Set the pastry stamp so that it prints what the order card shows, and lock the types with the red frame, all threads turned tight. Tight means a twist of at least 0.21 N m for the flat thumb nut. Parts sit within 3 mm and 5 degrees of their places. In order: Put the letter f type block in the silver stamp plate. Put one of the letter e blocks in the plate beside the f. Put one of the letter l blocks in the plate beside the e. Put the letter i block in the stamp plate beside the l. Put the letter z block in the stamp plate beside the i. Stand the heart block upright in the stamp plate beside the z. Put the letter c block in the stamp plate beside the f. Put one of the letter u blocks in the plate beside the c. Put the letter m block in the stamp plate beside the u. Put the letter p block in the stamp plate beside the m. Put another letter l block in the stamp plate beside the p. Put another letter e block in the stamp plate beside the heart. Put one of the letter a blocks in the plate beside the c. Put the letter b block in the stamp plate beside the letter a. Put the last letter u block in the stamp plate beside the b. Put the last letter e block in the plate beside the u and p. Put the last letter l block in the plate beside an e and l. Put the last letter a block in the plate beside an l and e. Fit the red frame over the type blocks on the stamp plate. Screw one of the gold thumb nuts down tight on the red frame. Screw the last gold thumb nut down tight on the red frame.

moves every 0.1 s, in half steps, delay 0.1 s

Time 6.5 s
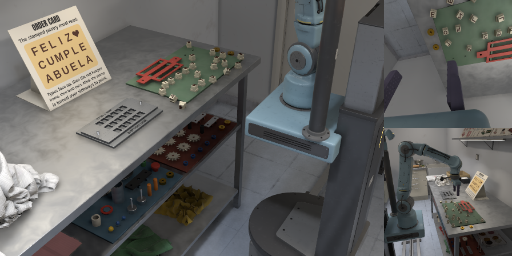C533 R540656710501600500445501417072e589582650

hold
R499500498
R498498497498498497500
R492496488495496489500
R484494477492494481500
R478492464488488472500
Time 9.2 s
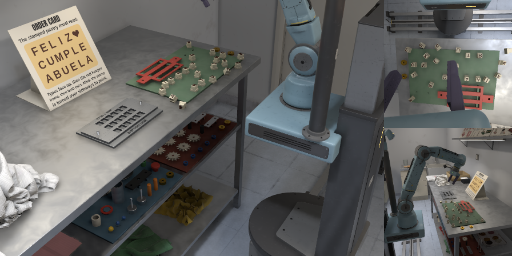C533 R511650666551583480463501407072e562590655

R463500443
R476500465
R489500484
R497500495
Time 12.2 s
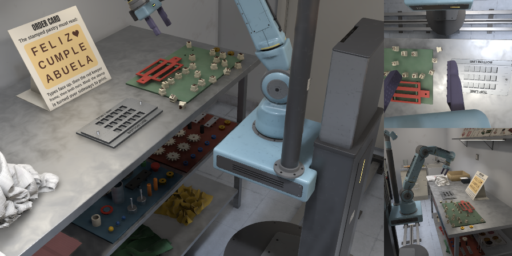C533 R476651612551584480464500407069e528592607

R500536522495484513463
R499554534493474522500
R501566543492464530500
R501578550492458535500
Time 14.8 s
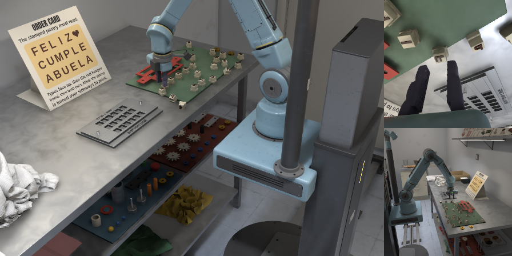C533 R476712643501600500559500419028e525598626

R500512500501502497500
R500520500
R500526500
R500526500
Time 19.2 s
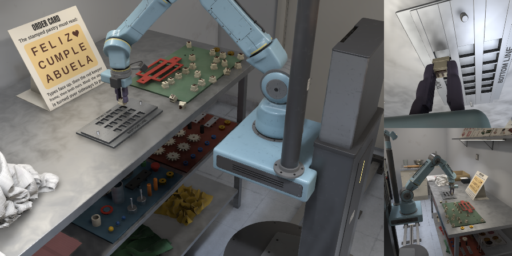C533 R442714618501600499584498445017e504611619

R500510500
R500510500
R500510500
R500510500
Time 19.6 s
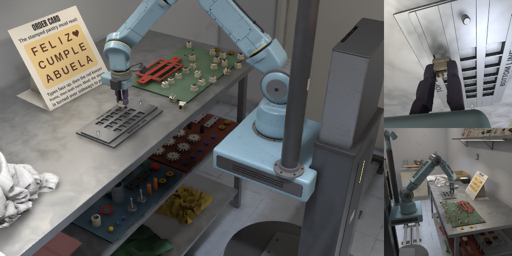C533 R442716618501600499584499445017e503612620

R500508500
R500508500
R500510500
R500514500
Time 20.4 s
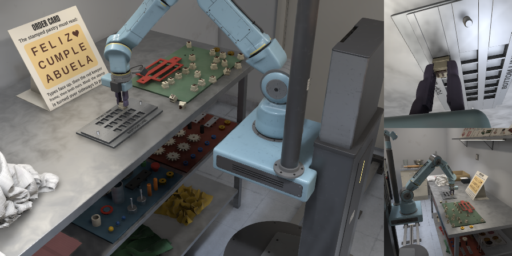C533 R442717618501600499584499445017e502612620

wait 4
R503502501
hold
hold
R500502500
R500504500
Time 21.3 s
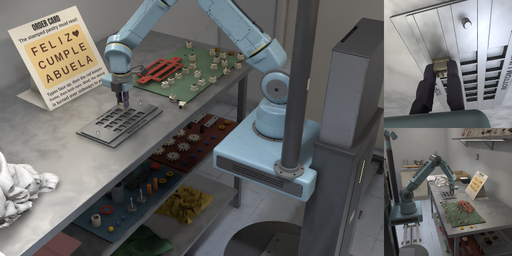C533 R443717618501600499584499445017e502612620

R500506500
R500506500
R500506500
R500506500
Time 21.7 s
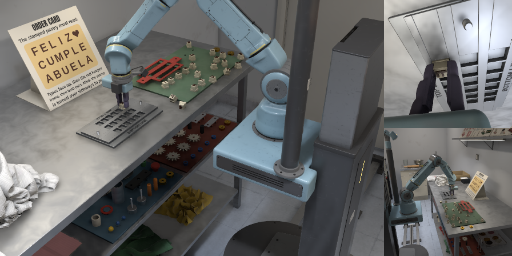C533 R443719618501600499584499445017e502613620

hold
hold
R500502500500500500510
R500502500500500500506
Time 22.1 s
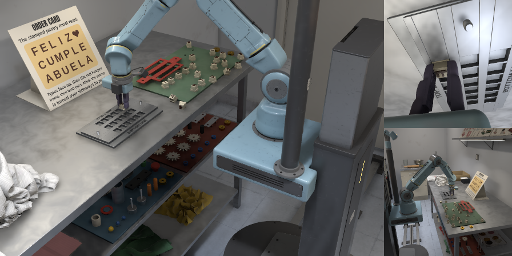C533 R443719618501600499584499445017e502613620

hold
hold
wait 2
R502490499
R503478498
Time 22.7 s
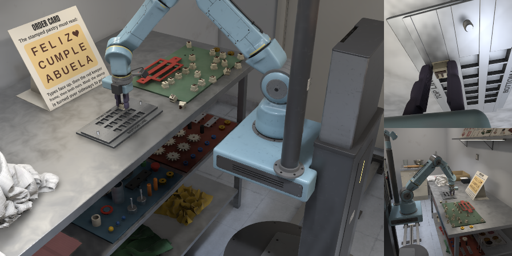C533 R443719618501600499584499445023e502612620

R504466499
R506462505500504500500
R520468518500512500500
R537482533500522500504
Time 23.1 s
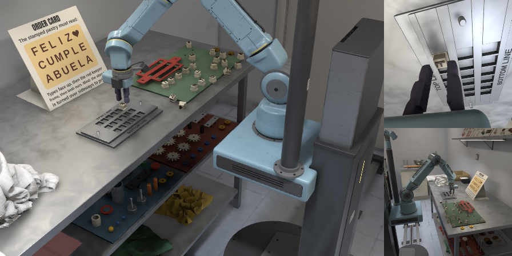C533 R444712619501600500583499444023e507608620

R560492551500536500500
R578498568500548500500
R592498577500556500500
R595500578500558500500
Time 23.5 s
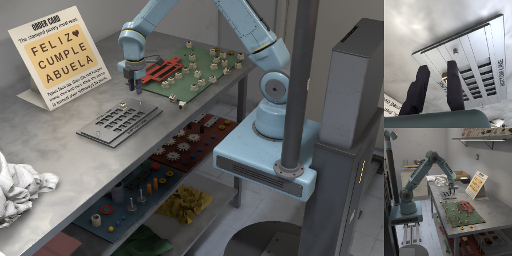C533 R459710631500600499562499422027e517601623

R599500580500558500500
R600500582501558497500
R600500582501560497500
R599500580500560500500
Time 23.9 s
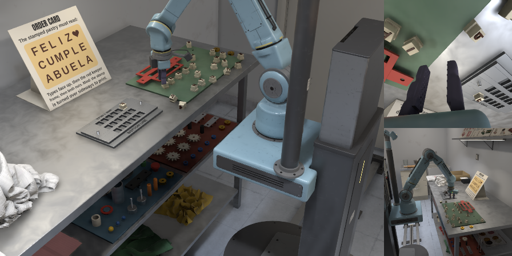C533 R483710650500600499516499401027e529596626

R600500582500558500500
R597500581500558500500
R596500580502558499500
R599500580501558497500
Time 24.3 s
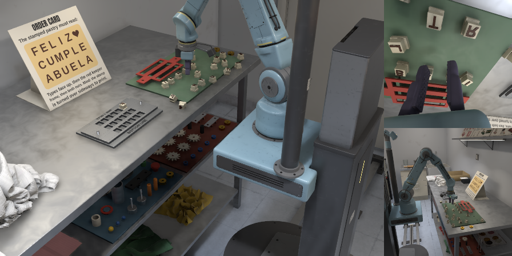C533 R505710668500600499471499404027e538595631

R599500580499558498500
R599500580500558500500
R599500580500558500500
R595500578500556500500
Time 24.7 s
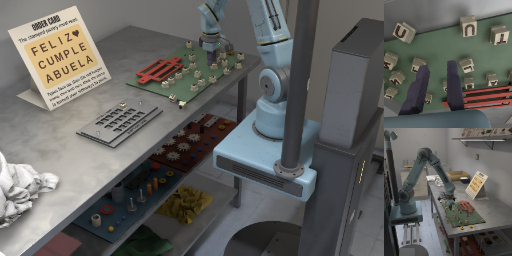C533 R527710685499600499433499426027e546596638

R585502570502550499500
R570506556502540499500
R548512538499528498500
R528516522499516498500
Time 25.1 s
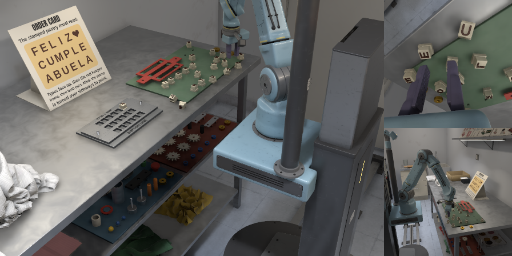C533 R542711697499600499414499449027e550599646

R510514510502508499500
R502510503
R499506498
hold
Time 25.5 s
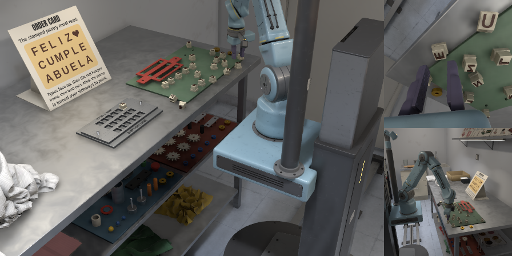C533 R544714699500600499411500454027e550600647

R500500500
hold
hold
R502506496
R504512495
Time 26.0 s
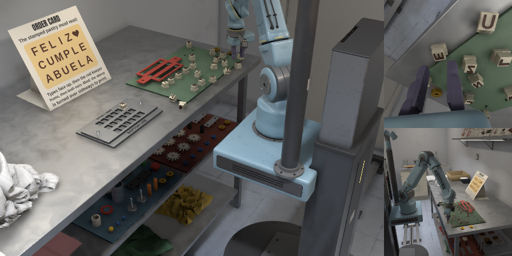C533 R544715698500600499411500454027e550600648

R504520495
R502526496
R502526499
R503522501500500500496
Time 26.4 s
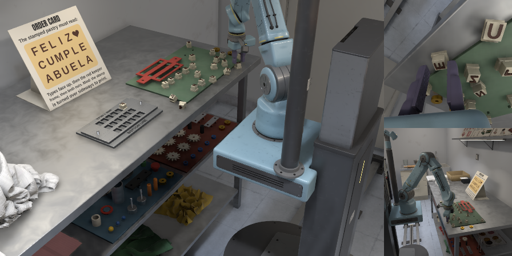C533 R545719698500600499411500454027e550602651

R504514502
R504508502
hold
hold
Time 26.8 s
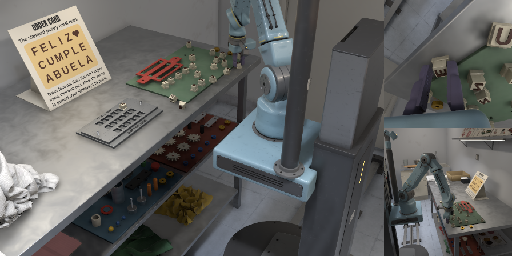C533 R545721698500600499411500454023e550604652

R500500500500500500487
hold
hold
hold
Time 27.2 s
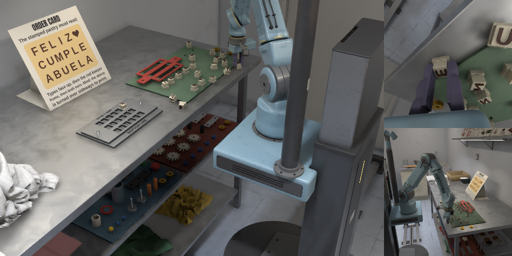C533 R545721698500600499411500454017e550604652

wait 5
R501500497
hold
hold
hold
R498488501
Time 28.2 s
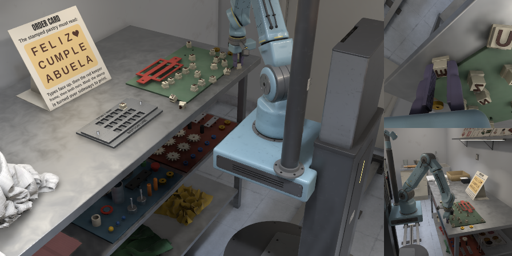C533 R545721698500600499411500454017e550603652

R498476501
R499460498
R494452495500502500500
R480454485500506500500
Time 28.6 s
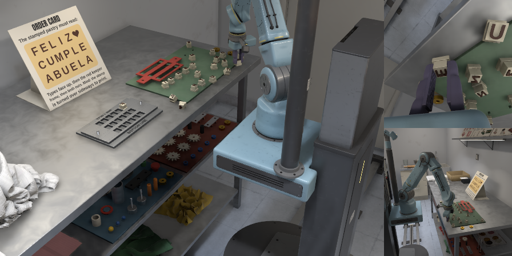C533 R545714697500600500411500454017e550599647

R464464472500510500500
R442480455498516501500
R422492440498522501500
R410500433500524500500
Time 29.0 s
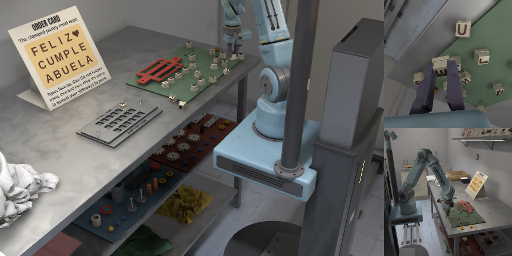C533 R535709690499600499407499463017e545595637

R404500428500526500500
R406500426500526500500
R407500428500526500500
R405500425498526501500
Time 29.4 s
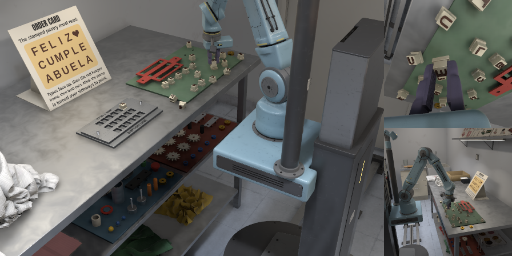C533 R515709675500600500402500482017e535594627

R403500426498526501500
R404500428500526500500
R404500428500526500500
R406500426498526501500
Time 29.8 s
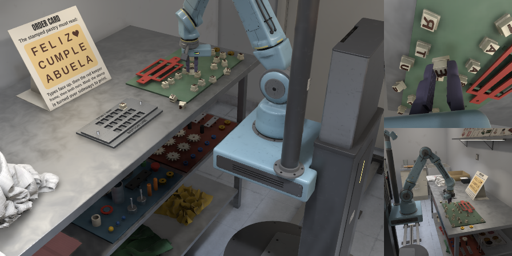C533 R491709657500600500400500504017e524595616

R406500426498526501500
R406500426500526500500
R407502428500526500500
R407500428499526503500
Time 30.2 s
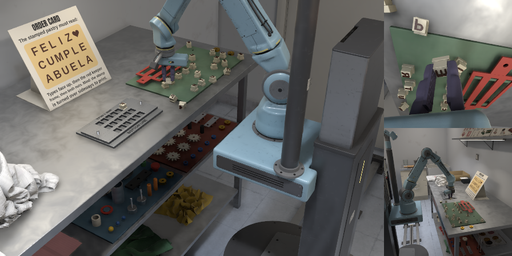C533 R470709641500600500403500524017e514599605

R406500426499526503500
R406500426500524500500
R407502428500524500500
R414502435500524500500
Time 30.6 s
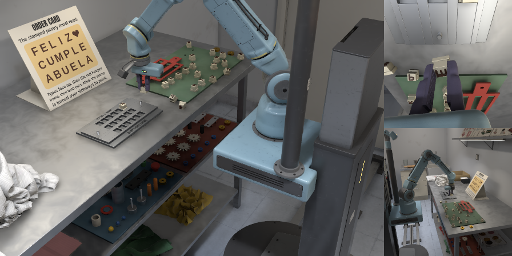C533 R449709625499600500410499543017e504605593

R423504441498522501500
R443508456498514501500
R466512472501508502500
R484510487501504502500
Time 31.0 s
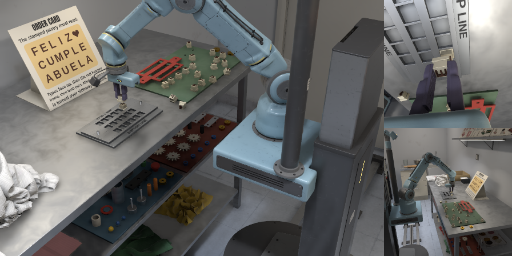C533 R437710616499600500415499553017e497612587

R494508495500502500500
hold
hold
R501500502
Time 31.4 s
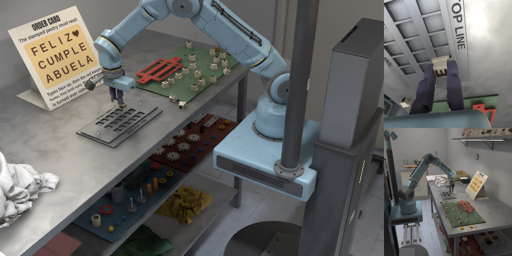C533 R435711614499600500416499554017e496613586

hold
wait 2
R500502500
R501506502
R501510502
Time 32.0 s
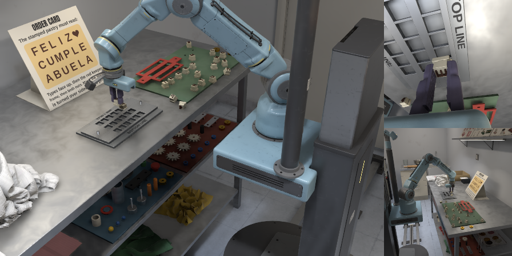C533 R435712615499600500416499554017e496613586

R501510502
R500510500
R500510500
R500512500
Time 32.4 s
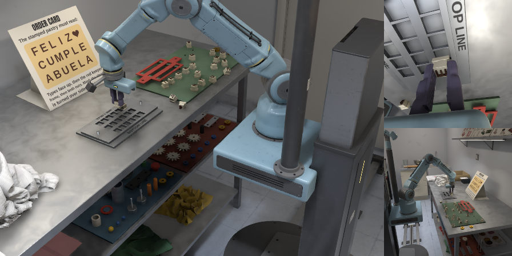C533 R436714615499600501416499554017e495614587

R500510500
R500510500
R500510500
R500510500
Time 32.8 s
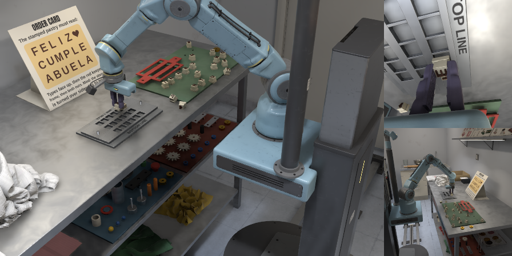C533 R436716615499600500416499554017e494615587

R500510500
R500510500
R500510500
R500508500
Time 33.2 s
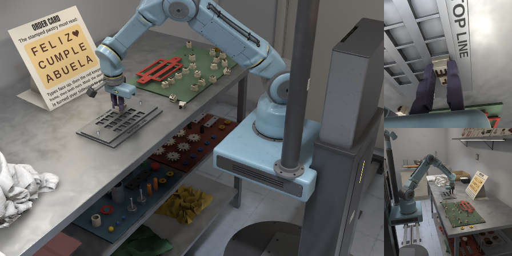C533 R436719615499600500416499554017e493616587

hold
hold
R500502500500500500510
R500502500500500500506
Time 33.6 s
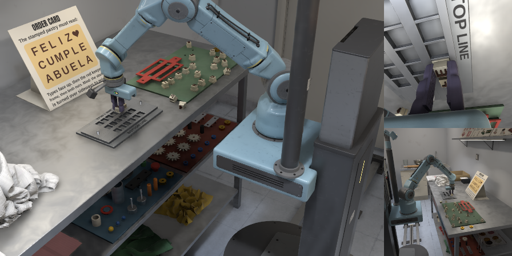C533 R436719615499600500416499554017e493616587

hold
hold
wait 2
R498488501
R498478504
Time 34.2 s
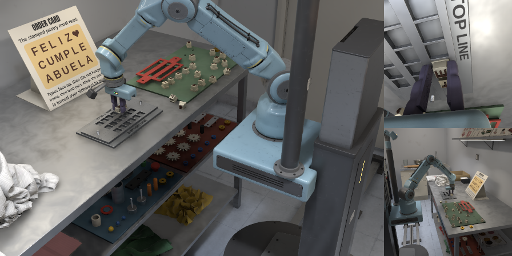C533 R436719615499600500416499554023e493616587

R499466503
R503462505500496500500
R517470515500486500500
R536482531500476500504
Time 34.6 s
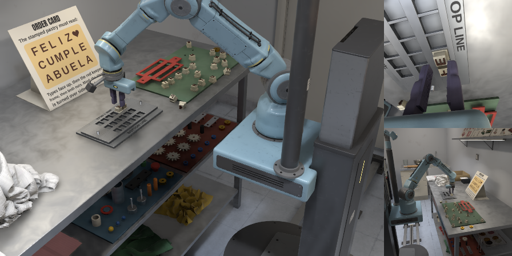C533 R437711617499600500414499550023e497612588

R557490548500460500500
R575496563500448500500
R580500571500440500500
R583500574502438499500
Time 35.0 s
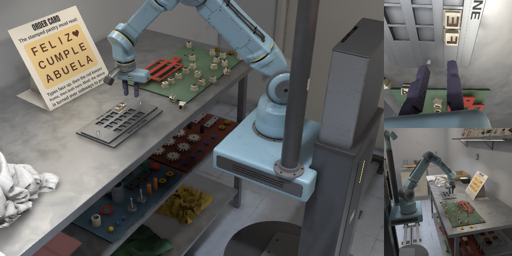C533 R450710627499600500402499522027e505605599

R587500576502436499500
R587500576499436498500
R587500576499436498500
R587500576500436500500
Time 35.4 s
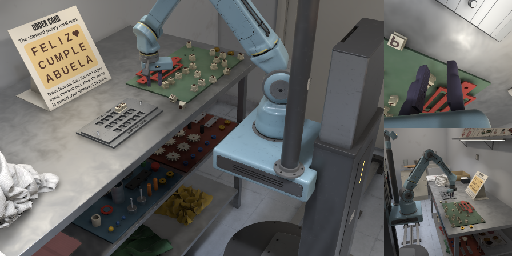C533 R471710646499600499405499467027e516599614

R588500578502436499500
R585498578502436499500
R583500574500438500500
R584500573500440500500
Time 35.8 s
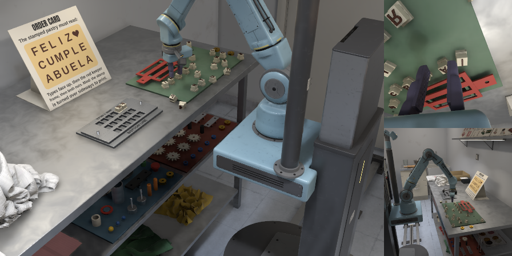C533 R488710661500600500428500431027e528597626

R574500565500444500500
R561502553500454500500
R542506539500468500500
R525508522500482500500
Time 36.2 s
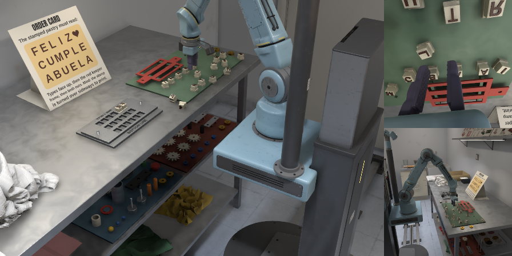C533 R503710674500600499459499409027e537597635

R508506509500492500500
R502506503
hold
hold
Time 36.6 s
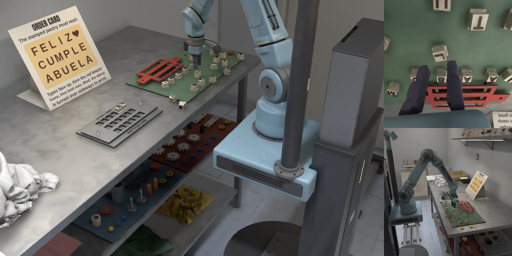C533 R505712676500600499464499407027e537598637

hold
R502506499
R503512498501500497500
R503520498
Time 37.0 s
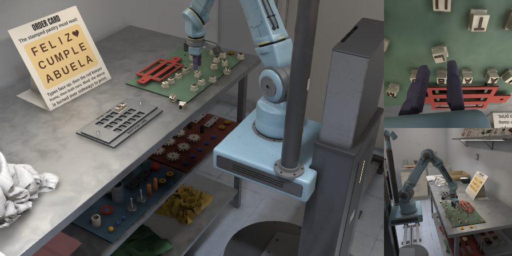C533 R505713675501600499464499407027e536598637

R501526497
R500526500
R501524502500498500496
R502516503
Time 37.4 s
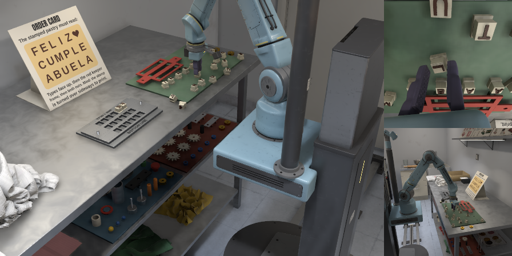C533 R505719675501600499465500406024e534601640

R502508503
hold
hold
R498500501500500500487
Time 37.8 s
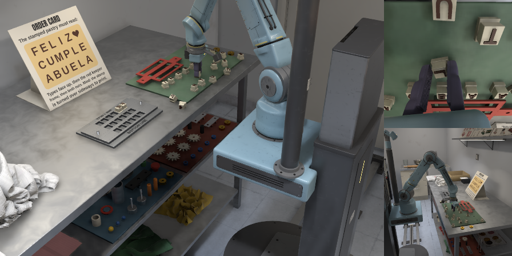C533 R506720676501600499465500406021e534601641

hold
R500500500
hold
hold
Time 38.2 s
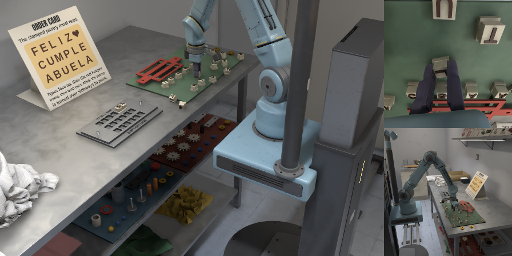C533 R506720676501600499465500406017e534601641

hold
R500490500
R500476500
R499462498
R494456495500498500500
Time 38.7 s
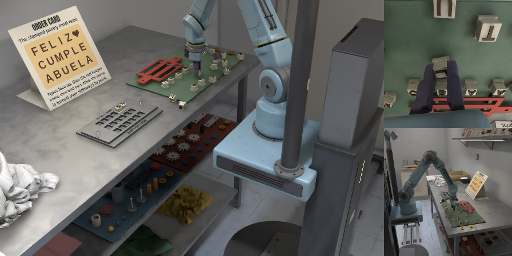C533 R506715676501600499465500406017e536599638

R482462481500490500500
R466472465500480500500
R447486447500470500500
R430496429500460500500
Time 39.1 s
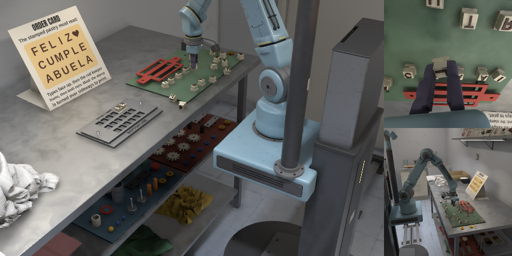C533 R500709670501600500475500403017e536596632

R417500419500454500500
R415500415498452501500
R414500414498452501500
R414500414500452500500
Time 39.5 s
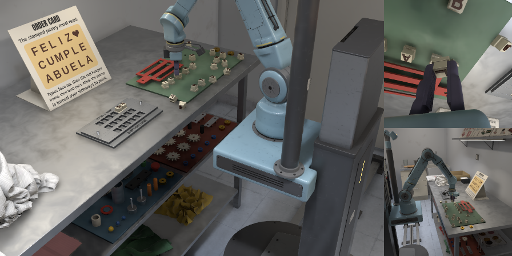C533 R480709651501600500514499401017e528597626

R413500412500450500500
R414500414500452500500
R415500415498452501500
R414500414498452501500
